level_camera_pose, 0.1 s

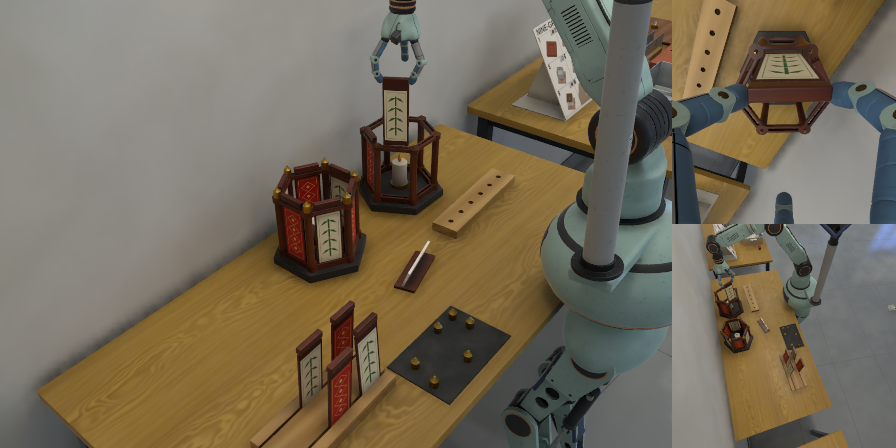R 118 700 1545, -5 100 -8, -74 2 67, 108, tips 0 -37 146, 37 25 147, -90 52 134. Base. Camera 1069, -3 59 81, 100 4 0
R529675636495600492426502567108t500500500i500500500m500500500 B500500500

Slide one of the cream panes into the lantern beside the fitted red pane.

R529675636495600492426502567093t500505499i494494499
